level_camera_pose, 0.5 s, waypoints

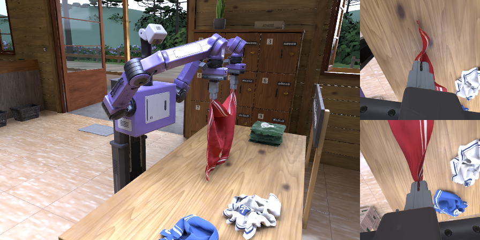R 148 212 1064, 0 100 1, 86 0 -51, 2. L 288 211 1323, 0 100 0, 61 0 -79, 2. Base. Camera 1414, 1 29 96, 100 -2 0
R537553516500600501586500449002 L572553581500600500561500421002 B500500500

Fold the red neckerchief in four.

R537553516500600501586500449000 L572553581500600500561500421000
